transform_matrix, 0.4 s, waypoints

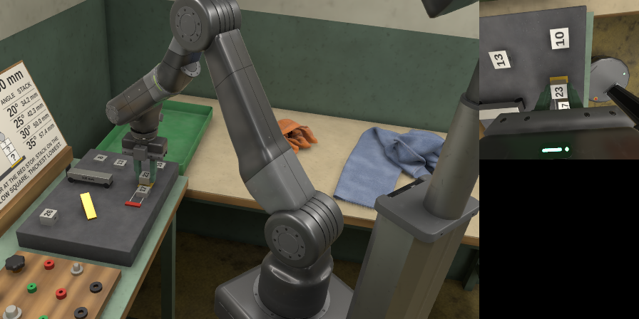R 574 79 25, 0 0 -100, -73 -68 0, 30. Base. Camera -383 552 745, 65 -55 -52, -60 -80 8
matrix: 0.684 -0.729 0.001 0.574 -0.729 -0.684 -0.001 0.079 0.002 0.000 -1.000 0.025; gripper: 0.030
base: 0.000 0.000 0.000

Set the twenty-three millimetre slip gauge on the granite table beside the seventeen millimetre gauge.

matrix: 0.684 -0.729 0.001 0.573 -0.729 -0.684 -0.001 0.079 0.002 0.000 -1.000 0.019; gripper: 0.042
